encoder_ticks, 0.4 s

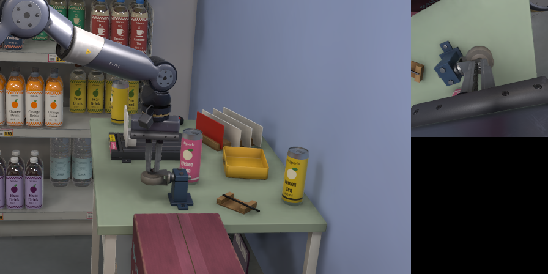R joints 4 54 56 -1 70 -68, 640 -43 91, -1 -1 -100, -90 44 0, 8. Torso joints 515. Base. Camera -78 -1360 712, 51 79 -34, 85 -52 8
2095,2661,2688,2041,2846,1280,8,515,0,0,2048

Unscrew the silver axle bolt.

2096,2664,2682,2045,2854,688,0,515,0,0,2048
